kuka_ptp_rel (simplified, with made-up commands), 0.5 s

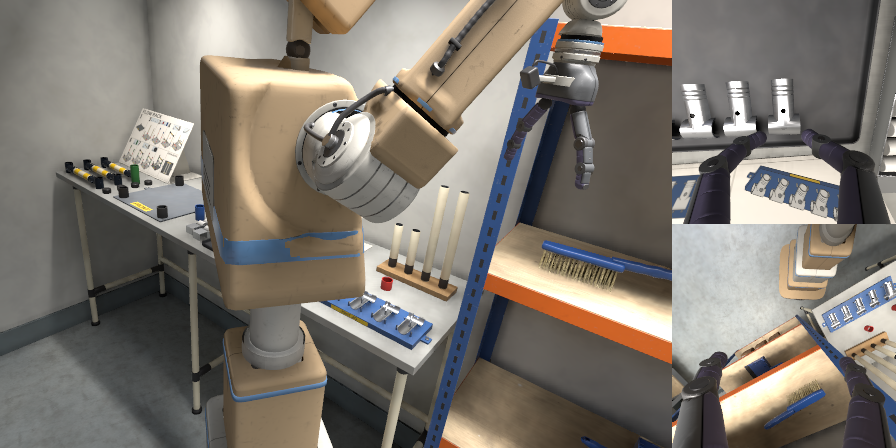R joints 149 12 -121 85 -85 58 60, 364 -188 532, 0 0 -100, 0 100 0, 126, tips 0 -74 146, 0 74 147. L joints 44 90 -106 75 -29 14 25, 119 669 60, 0 0 -100, -54 84 0, 40, tips 0 29 146, 0 -28 146. Torso joints 688. Base. Camera -172 -676 670, 35 85 -39, 94 -34 10

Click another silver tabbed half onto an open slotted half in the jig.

L: PTP_REL {A1 -2.32, A2 -3.57, A3 -1.40, A4 -4.21, A5 3.56, A6 1.70, A7 1.94}
L: GRIP(40.4)
